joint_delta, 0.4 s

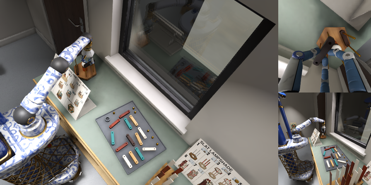R joints -10 57 24 52 -21 75 -62, 640 211 180, 0 0 -100, -3 100 0, 21, tips 0 -22 147, 14 10 145, -14 10 145. Torso joints 585. Base. Camera 61 -696 1423, 47 30 -83, 71 -69 15

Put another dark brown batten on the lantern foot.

R504497500520499485499485t500507497i498495498m501496499 B500500500
